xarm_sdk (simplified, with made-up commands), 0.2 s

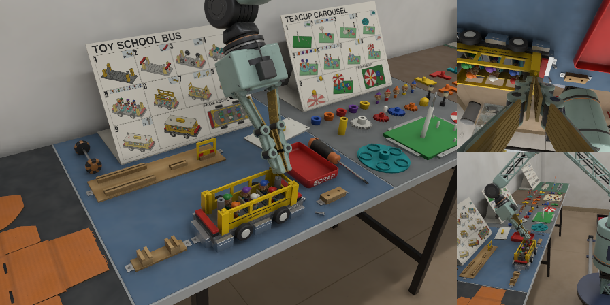R 398 -573 101, -2 58 -82, -100 -4 0, 2. Base. Camera 860 -19 579, -44 -72 -54, -86 51 2
arm.set_servo_cartesian([397.6, -573.1, 101.2, 179.9, 35.3, -87.9])
arm.set_gripper_position(12)
base.move(0.0, 0.0, 0.0)

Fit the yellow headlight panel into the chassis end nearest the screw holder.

arm.set_servo_cartesian([397.6, -573.1, 99.2, 179.9, 35.3, -87.9])
arm.set_gripper_position(60)
base.move(0.1, 0.0, 0.0)
